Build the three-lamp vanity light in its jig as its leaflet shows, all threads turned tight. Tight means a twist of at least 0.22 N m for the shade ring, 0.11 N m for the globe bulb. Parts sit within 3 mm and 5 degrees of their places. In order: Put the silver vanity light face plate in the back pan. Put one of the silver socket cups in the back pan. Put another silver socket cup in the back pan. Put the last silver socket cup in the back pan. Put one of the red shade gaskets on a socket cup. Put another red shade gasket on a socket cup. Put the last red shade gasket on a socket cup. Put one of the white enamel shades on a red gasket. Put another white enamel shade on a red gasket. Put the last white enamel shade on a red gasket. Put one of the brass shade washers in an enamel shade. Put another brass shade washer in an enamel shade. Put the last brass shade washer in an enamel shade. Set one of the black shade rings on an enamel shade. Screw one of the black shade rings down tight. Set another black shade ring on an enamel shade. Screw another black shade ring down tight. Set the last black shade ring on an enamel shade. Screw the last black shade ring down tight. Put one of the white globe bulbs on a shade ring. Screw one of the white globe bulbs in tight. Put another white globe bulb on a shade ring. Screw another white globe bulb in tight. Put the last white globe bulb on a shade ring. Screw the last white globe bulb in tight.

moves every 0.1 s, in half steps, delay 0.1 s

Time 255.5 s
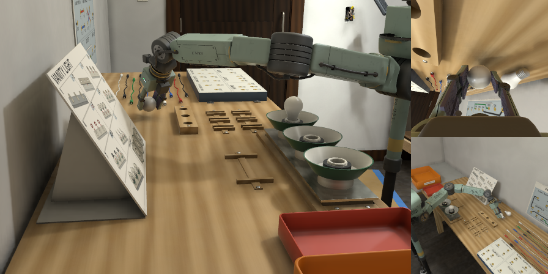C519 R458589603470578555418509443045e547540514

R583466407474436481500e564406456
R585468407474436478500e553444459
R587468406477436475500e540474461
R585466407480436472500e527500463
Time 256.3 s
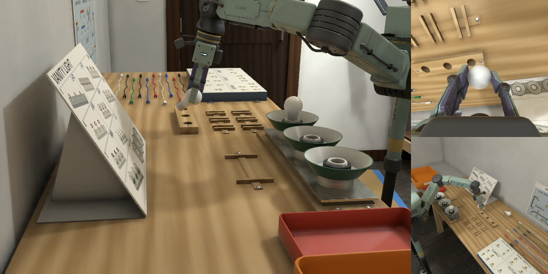C519 R495575564479598500499500400045e565523496

R591466407498434465500
R594468407502434463500
R593470409506434464500
R588474410510434466500
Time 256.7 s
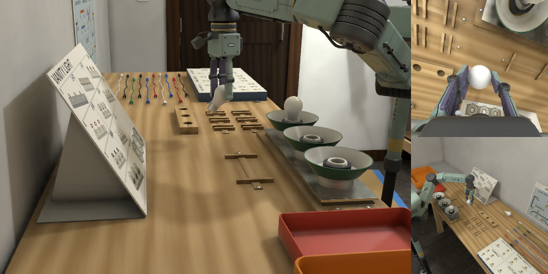C519 R514568544505600496545494411045e575521487

R590474409513434466500
R593474409519434468500
R590476411522436471500
R591478410526434472500
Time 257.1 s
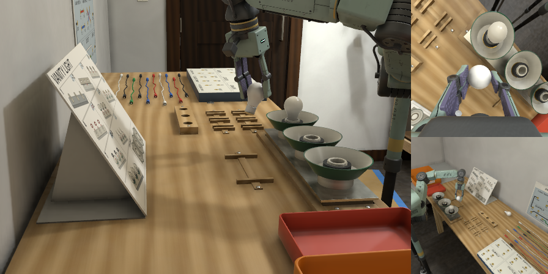C519 R533563525524596515580489441045e594519476

R586486413528436477500
R580494419528440482500
R569502430525448485500
R558508439522456488500
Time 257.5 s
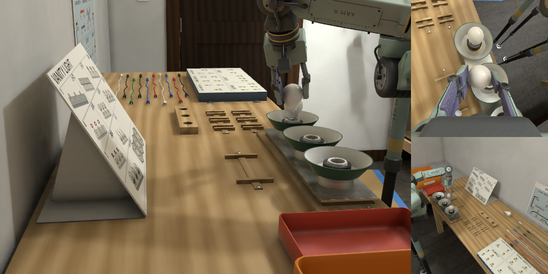C519 R551560507524586544596483479045e620524467

R543516458518466492500
R531520477513476495500
R518522492506486497500
R508520500
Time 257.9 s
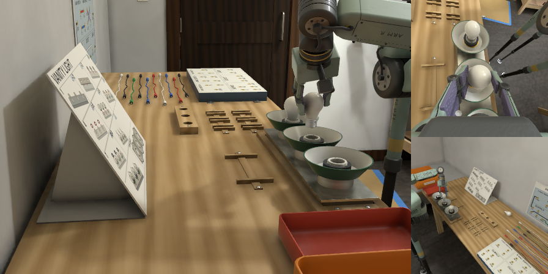C519 R559564500517579559598480500045e637529465

R503512503
R500506503
hold
hold
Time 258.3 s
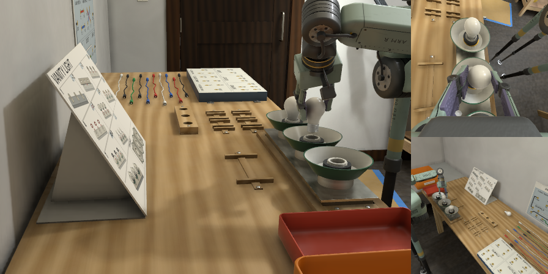C519 R560566500516579559598479501045e639531465

hold
R501510501
R500520503
R500524503
R501522501
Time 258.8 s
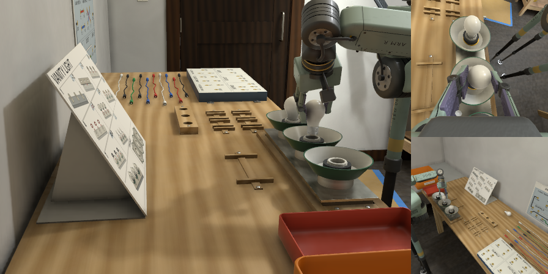C519 R560568500516579559598479501045e639532465

R500518500
R500514500
R500508500
hold
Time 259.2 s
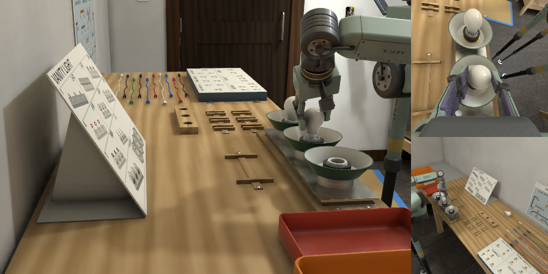C519 R560572501516579559598479500045e640533464

hold
R500500500
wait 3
R500500500500500500512
hold
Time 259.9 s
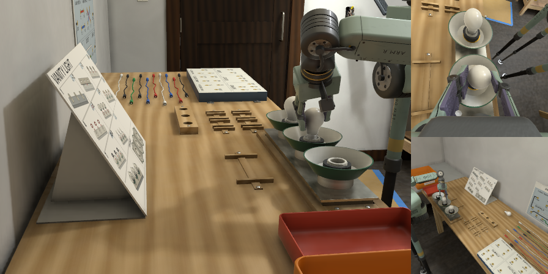C519 R560572501516579559598479500045e640533464

hold
hold
R500500500496496499500
R500502503484486493500
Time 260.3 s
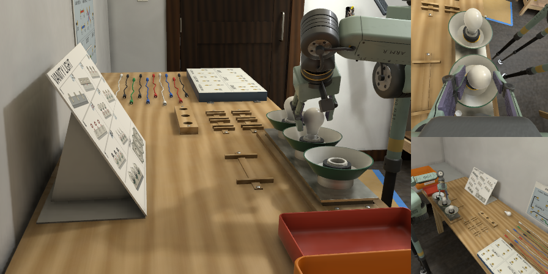C519 R560572501516579559598479501057e640533464

R502504504473476491500
R502502504466470490500e515454519
R500500503462466491500e513474512
R500500503460460492500e510496504
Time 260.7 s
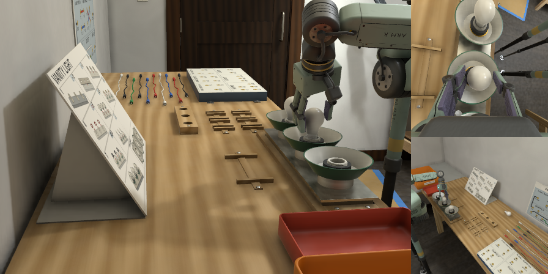C519 R560573501512589544594475523057e642525467

R500502503460456495500e509498503
R500502503459454497500e507492504
R501502501459454500500e504484507
R501502501460454504500e500494503
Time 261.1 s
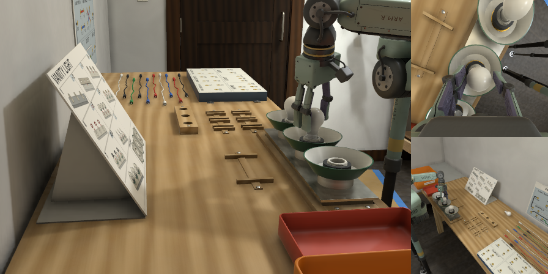C519 R560573502505598518580485558057e644524468

R501500501468460505485e500492503
R499500501483480503500
R500500500496494502500
hold
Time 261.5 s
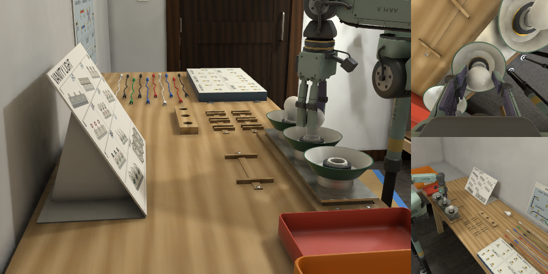C519 R560573502500600500565500576049e644521469

hold
hold
R501502501501500499495
hold
hold
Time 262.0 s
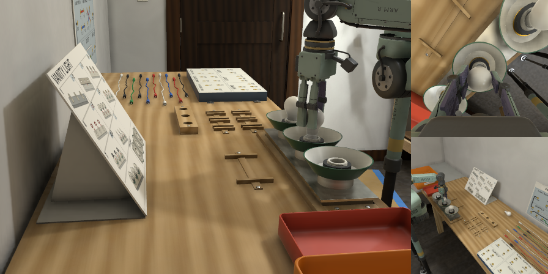C519 R560573502500600500565500576045e644521469

hold
hold
R501502501501544499500
R501502501501590499500
R501502501501614499500e475564471
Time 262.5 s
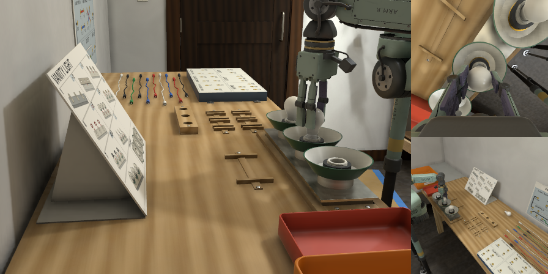C519 R560573502500600500580500560045e643523469

R501502501501618499500e481548479
R501502501501624499500e490530488
R501502501501622499500e497508497
R500502500501624499500e501496501
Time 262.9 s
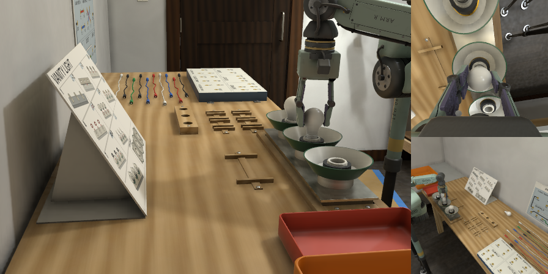C519 R560573502500600500598500478045e640532464

R499502501501622499500e499500499
R499502501500620500500e496504499
R499502501500620500500e499498501
R499502501500620500500e499498501
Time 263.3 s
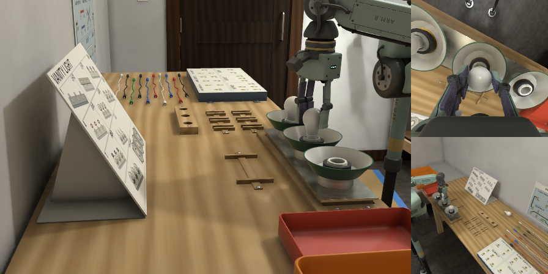C519 R560573502500600500543500410045e640533464

R497502503500620500500e496502499
R497502503500622500500e497498500
R499502504500622500500e499496501
R499502504500624500500e496504499
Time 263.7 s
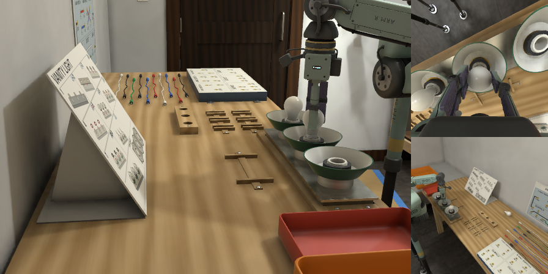C519 R560574501500600500457500410045e640533464

R499502504500622500500e496502499
R499502504500622500500e500498500
R500502506500622500500e500500500
R500502506501622499500e499502499
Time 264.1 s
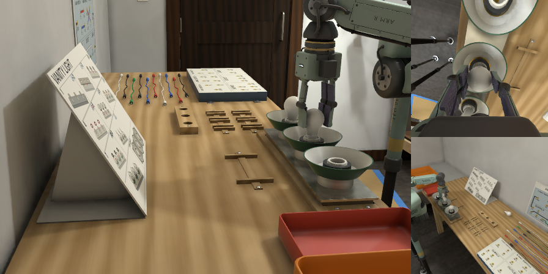C519 R560574501500600500402500478045e640533464

R500502506503622500500e501498501
R500502506503620500500e501498501
R500502506500622500500e497506497
R502502504500622500500e499502499
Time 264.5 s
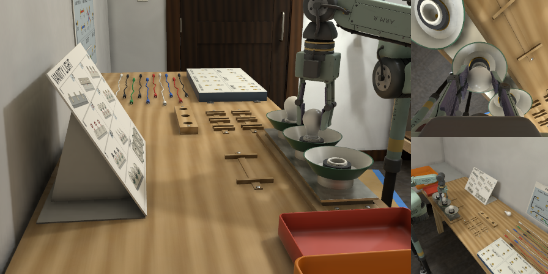C519 R560574501500600500422500563045e640533464

R503502506501620499500e501496501
R502502504501618499500e499504499
R502502504501604499500
R503502503500564500500
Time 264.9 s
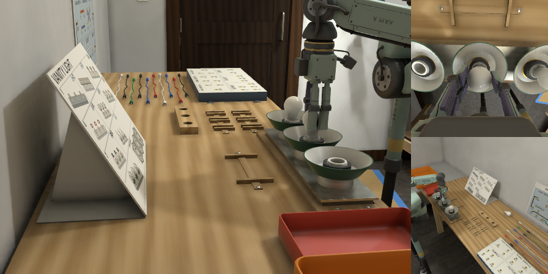C519 R560574502500600500497500600045e639533464

hold
R503502503500504500500
hold
hold
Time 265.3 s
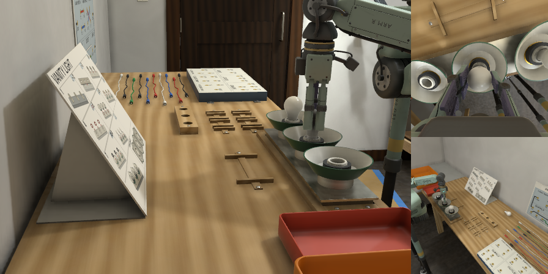C519 R560574502500600500516500599045e638537463

R500500500500500500500
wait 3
R501500501501448499512
R503500503501398499500e523446519
R503502503500380500500
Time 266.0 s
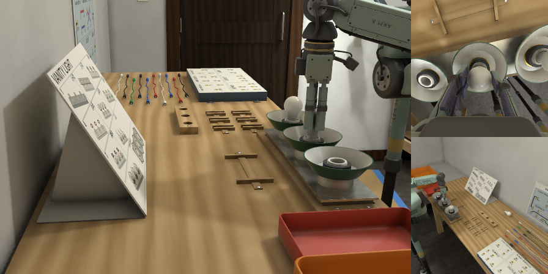C519 R560574502500600500502500600046e638535463

R501500501500380500500
R500500500500380500500e515464517
R499500499500380500500e506488506
R499500499500378500500e504492504
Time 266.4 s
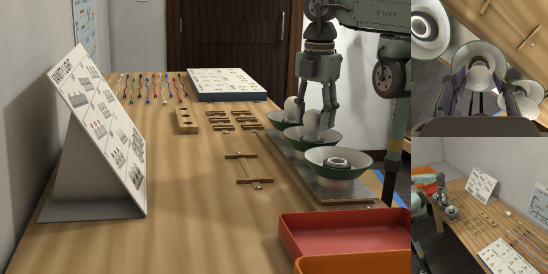C519 R560574502500600500424500565057e643524468

R500500500500378500500e501498501
R500500500500378500500e500506497
R500500500500378500500e498508496
R500500500500378500500e501496501
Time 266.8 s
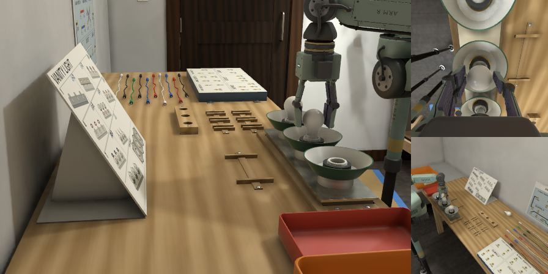C519 R560574502500600500402500480057e643523468

R500500500499380499500e501496501
R500500500499378499500e497506497
R500500500500380500500e498508496
R500500500500380500500e501496501
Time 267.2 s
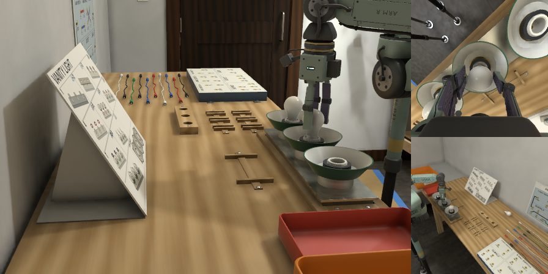C519 R560574502501600500454500411057e643524468

R500500500500376500500e503496503
R500500500500378500500e499506499
R500500500500376500500e497506497
R500500500500376500500e500494503
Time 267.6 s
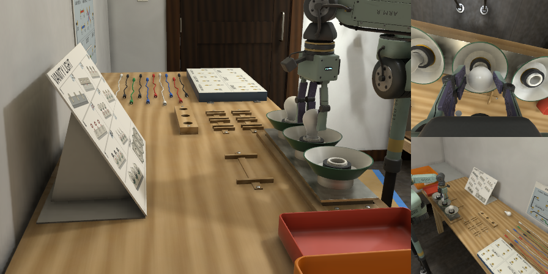C519 R560574502500600500540500408057e643524468

R500500500499380499500e500492503
R500500500499378499500e500498500
R500500500500378500500e498508496
R500500500500378500500e501502499
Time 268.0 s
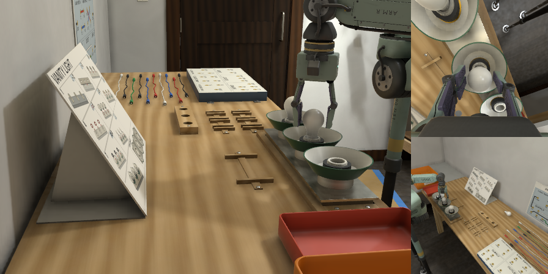C519 R560574502500600500597500475057e643523469

R500500500500394500485e500506497
R500500500500478500500e490528488
R500500500500566500500
R500500500500612500500e481548479
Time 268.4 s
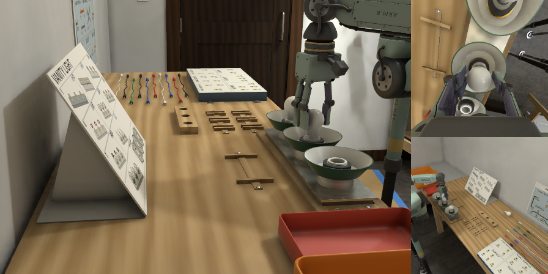C519 R560574502500600500594500534051e642526467

R500502500500620500500e487530488
R500502500500624500500e497508497
R500502500500624500495e501496501
R499502501500622500500e501502499
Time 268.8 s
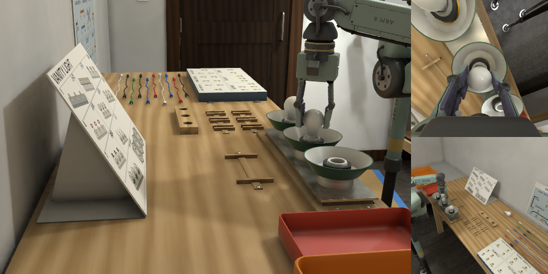C519 R560574502500600500588500452046e640532464

R499502501500620500500e499502499
R499502501500620500500e501498501
R499502501500624500500e500500500
R499502501501624499500e500504497
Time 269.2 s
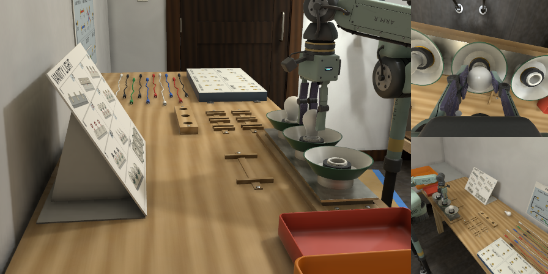C519 R560574502500600500517500401045e640532464

R497502503501622499500e501498499
R499502504501620501500e501498501
R499502504503620500500e499504499
R499502504501622499500e499500499
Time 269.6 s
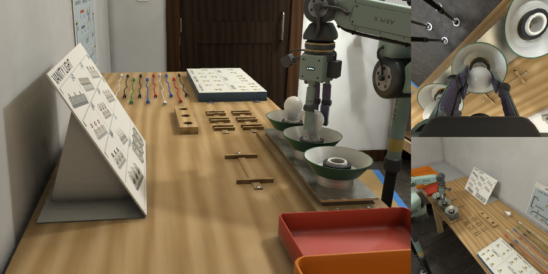C519 R560574501500600500433500425045e640532464

R499502504501624499500e500496500
R499502504501624499500e499502499
R500502506501624499500e499502499
R500502506501622499500e497504497
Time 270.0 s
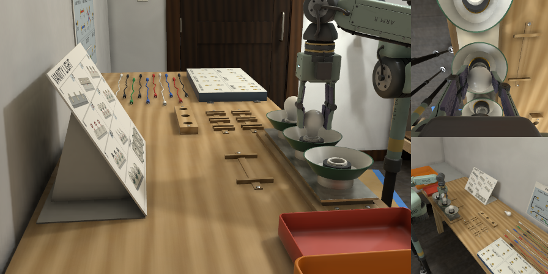C519 R560575501500600500400500506045e640533464

R502502504501624499500e496510496
R502502504501624499500e499502499
R502502504501620499500e501494501
R502502504500622500500e497508497
